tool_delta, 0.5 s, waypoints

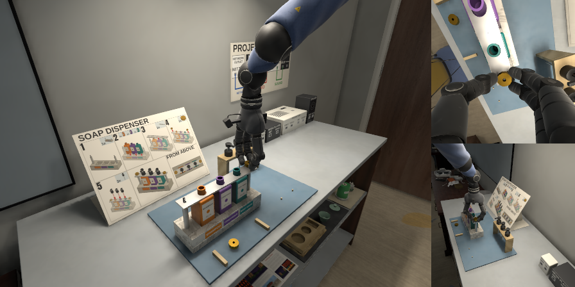R 96 353 624, 0 100 0, -33 0 94, 19, tips 0 -21 177, 15 19 178, -15 22 178. Base. Camera 1341, -1 42 91, 100 3 0

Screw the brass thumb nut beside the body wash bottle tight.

R502498500500501533482t500508497i500495498m500495498 B500500500
